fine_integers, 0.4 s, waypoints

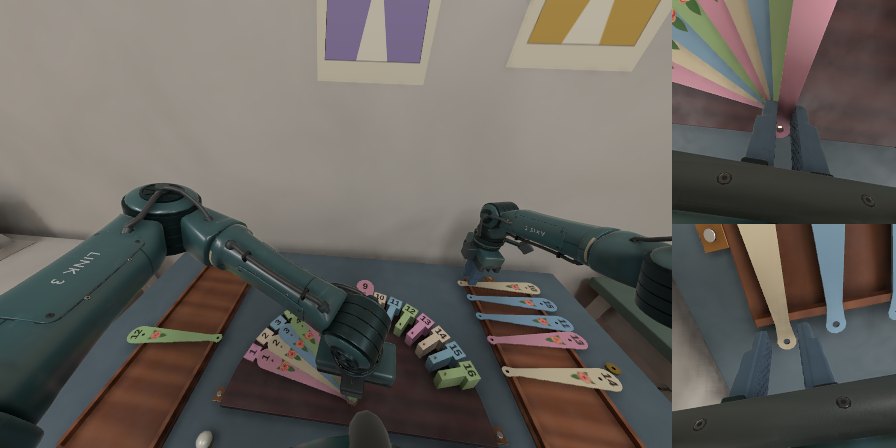R 610 -323 49, 0 -1 -100, -100 -2 0, 25. L 303 -2 88, 18 -2 -98, -9 -100 0, 14. Base. Camera 117 10 536, 82 10 -56, 11 -99 0
60973,-32257,4933,22387,-21991,57,2472,30275,-186,8846,31147,-1374,2903,1359,0,0,0

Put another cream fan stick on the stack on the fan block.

61073,-32251,3794,22390,-21988,57,2472,30278,-169,8289,31149,-1346,2906,0,-3,-1,0
